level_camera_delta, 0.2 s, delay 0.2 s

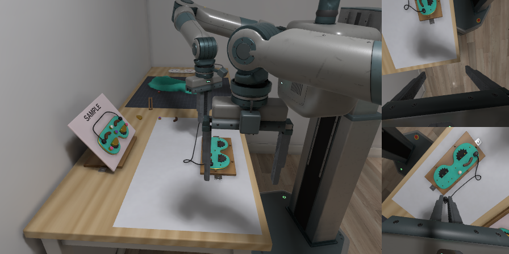R 48 418 862, 0 100 0, -83 0 -55, 15. L 104 334 419, 0 100 0, 100 0 -9, 128. Base. Camera 516, 0 47 88, 100 0 0

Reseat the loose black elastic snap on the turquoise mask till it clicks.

R470500516500593500485 L500500500 B500500500
